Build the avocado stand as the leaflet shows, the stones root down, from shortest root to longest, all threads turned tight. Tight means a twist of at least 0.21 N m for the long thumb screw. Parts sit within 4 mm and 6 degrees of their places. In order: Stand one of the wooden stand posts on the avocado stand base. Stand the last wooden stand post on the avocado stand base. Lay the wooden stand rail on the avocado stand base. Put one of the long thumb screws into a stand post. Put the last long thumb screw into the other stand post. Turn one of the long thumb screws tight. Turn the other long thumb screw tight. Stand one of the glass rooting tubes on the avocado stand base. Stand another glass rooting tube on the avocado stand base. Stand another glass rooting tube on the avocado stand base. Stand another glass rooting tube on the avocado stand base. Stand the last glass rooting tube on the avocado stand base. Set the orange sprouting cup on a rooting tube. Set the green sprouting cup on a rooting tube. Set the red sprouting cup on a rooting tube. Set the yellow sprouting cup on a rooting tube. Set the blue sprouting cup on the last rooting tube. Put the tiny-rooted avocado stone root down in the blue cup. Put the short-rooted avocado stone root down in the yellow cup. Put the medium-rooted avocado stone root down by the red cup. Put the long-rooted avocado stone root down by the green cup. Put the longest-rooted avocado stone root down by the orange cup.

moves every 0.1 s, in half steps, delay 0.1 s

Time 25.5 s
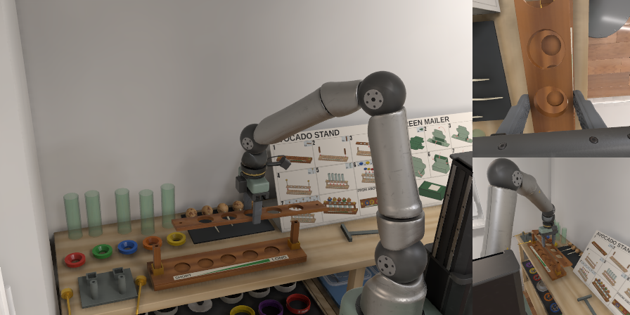C527 R514710571501600500533500406058e579603531

R448528478501502502500
R470526487
R488520496
R498510501
hold
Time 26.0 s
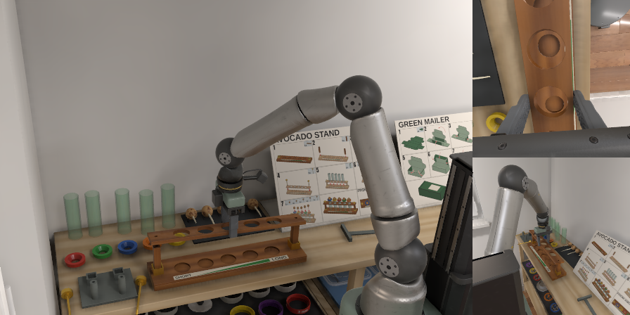C527 R501717566501600501532500405058e569607535

hold
hold
R500502500499500503500
R501504497
R501508497
R499510498498498501500
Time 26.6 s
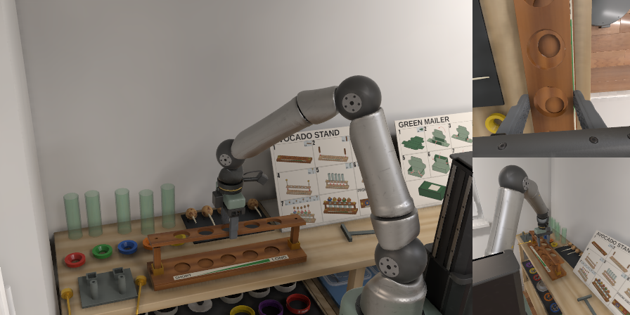C527 R501718566500600500532500405058e569607535

R500508500
R500504500
hold
hold
R500506500500500500512
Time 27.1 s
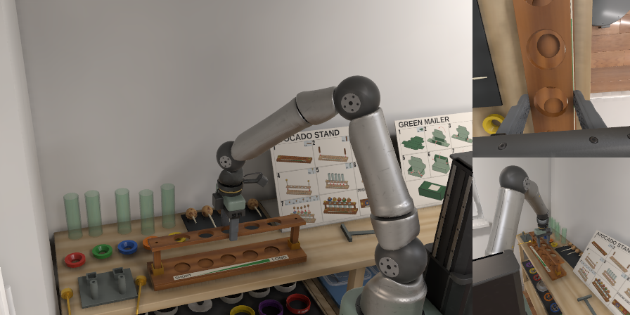C527 R501719566500600500533500406058e568608536

hold
hold
hold
R500494500
R500486500
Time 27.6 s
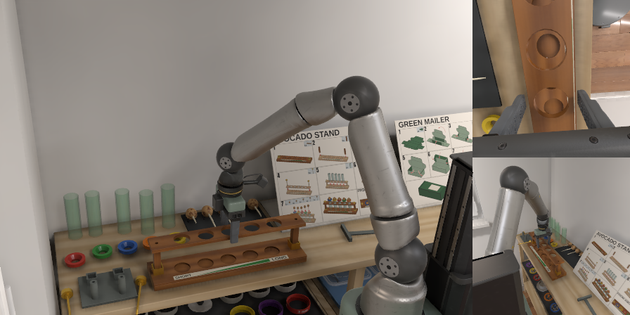C527 R501719566500600500533500406070e568608536

R497474499501498502500
R493460498501492502500
R483458493501484504500
R466466489503476508500
R450474484503468508497
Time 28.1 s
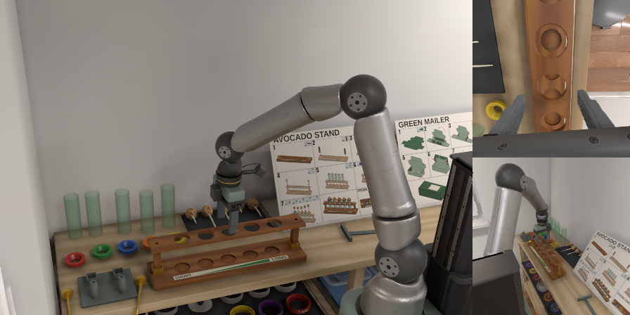C527 R497710565496600501544503410070e571606533

R438482480503466508500
R425488476503464509494
R418492472504464511500
R415496471504466511493
R413498470503466509500
